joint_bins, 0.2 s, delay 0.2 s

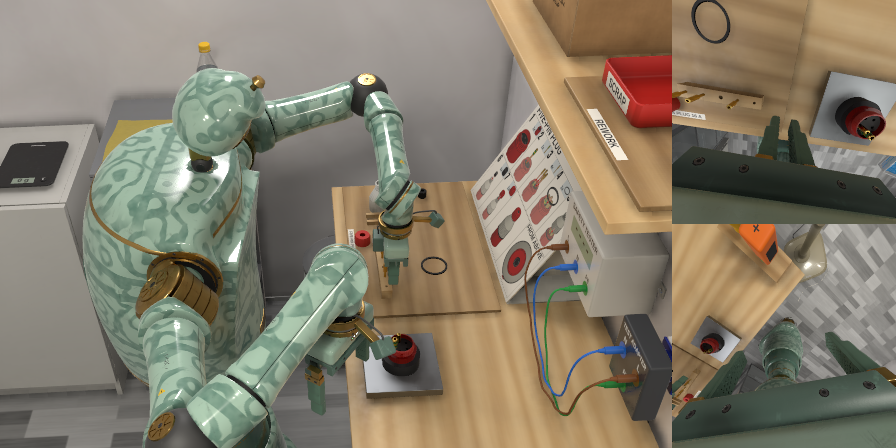R joints 135 77 -97 128 -117 137 -148, 334 -334 312, 0 0 -100, -50 -87 0, 110. L joints 105 32 -104 115 119 -93 113, 417 107 119, -1 0 -100, 5 -100 0, 14. Torso joints 305. Base. Camera 386 -1090 1216, -6 78 -63, 100 6 -2

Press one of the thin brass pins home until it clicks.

128 128 128 128 128 128 128 255 131 101 126 106 136 132 153 32 128 128 128 128
